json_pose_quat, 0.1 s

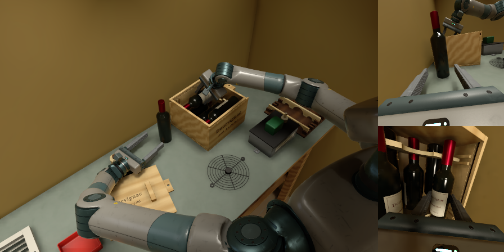R 844 -63 114, 53 9 -85, 80 27 53, 58. L 740 239 59, 42 -90 -5, -91 -42 0, 86. Base. Camera -34 425 989, 61 -29 -73, -45 -90 -2
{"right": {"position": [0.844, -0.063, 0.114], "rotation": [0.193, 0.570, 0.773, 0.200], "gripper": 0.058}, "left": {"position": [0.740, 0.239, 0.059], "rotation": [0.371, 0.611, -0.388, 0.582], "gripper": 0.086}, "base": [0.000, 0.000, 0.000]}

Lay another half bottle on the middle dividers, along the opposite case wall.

{"right": {"position": [0.843, -0.062, 0.109], "rotation": [0.194, 0.570, 0.773, 0.201], "gripper": 0.048}, "left": {"position": [0.740, 0.239, 0.060]}}
